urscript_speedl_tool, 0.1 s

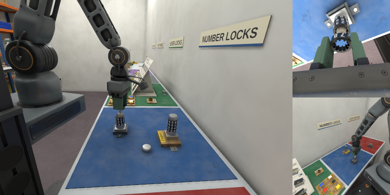R -95 216 525, 0 100 0, -22 0 -98, 34. Base. Camera 338, 2 32 95, 100 -5 0

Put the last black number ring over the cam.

speedl(in_tool([-0.004, 0.003, 0.046, 0.00, 0.00, 0.00]), a=5)
rq_move(255)
set_base([0.000, 0.000, 0.00])
